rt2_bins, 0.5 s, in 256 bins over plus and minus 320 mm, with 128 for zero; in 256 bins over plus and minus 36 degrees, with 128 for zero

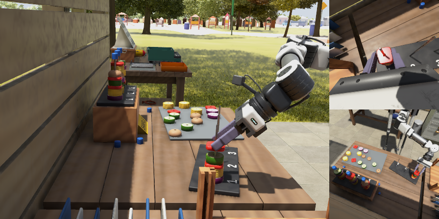R 957 88 114, 61 -37 -70, -51 -86 0, 41. Base. Camera 1359 780 403, -34 -90 -26, -94 34 3

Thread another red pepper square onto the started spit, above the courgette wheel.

0 128 128 124 129 128 128 132 128 128 128
